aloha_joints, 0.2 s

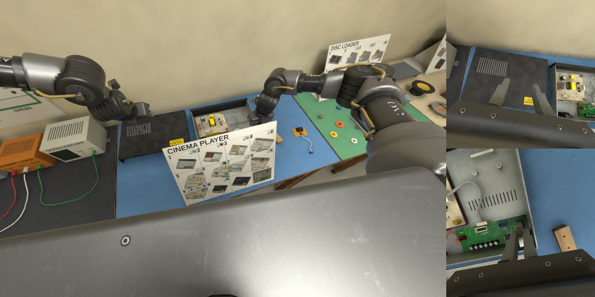R joints 76 34 -100 88 -67 -17 -44, 557 -258 66, 13 1 -99, 10 -99 0, 12. L joints 107 33 -124 120 -57 -34 -9, 572 241 234, 57 0 -82, 0 -100 0, 46. Torso joints 874. Base. Camera 116 -9 701, 47 -8 -88, -17 -99 0
[1.874, 0.578, -2.165, 2.095, -0.994, -0.587, -0.152, 0.42, 1.328, 0.586, -1.737, 1.533, -1.166, -0.289, -0.762, 0.11, 0.874, 0.000, 0.000, 0.000]

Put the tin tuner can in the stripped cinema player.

[1.874, 0.582, -2.165, 2.095, -0.991, -0.587, -0.157, 0.42, 1.321, 0.586, -1.739, 1.532, -1.157, -0.297, -0.764, 0.00, 0.874, 0.000, 0.000, 0.000]
